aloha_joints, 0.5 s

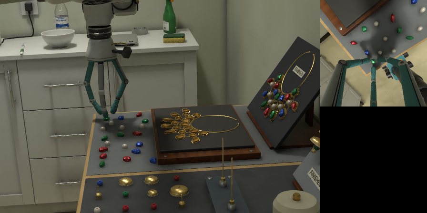R joints 102 6 -106 99 -86 74 62, 391 132 26, 0 0 -100, -87 -49 0, 24, tips 0 -18 199, 16 9 199, -16 9 199. Torso joints 292. Base. Camera 569 -1212 489, -2 95 -32, 100 1 -4
[1.775, 0.099, -1.854, 1.721, -1.493, 1.283, 1.081, 0.14, 0.000, -0.018, 0.199, 0.016, 0.009, 0.199, -0.016, 0.009, 0.199, 0.292, 0.000, 0.000, 0.000]

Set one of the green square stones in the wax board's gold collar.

[1.755, 0.093, -1.871, 1.715, -1.515, 1.267, 1.086, 0.14, 0.000, -0.018, 0.199, 0.017, 0.009, 0.199, -0.016, 0.009, 0.199, 0.292, 0.000, 0.000, 0.000]
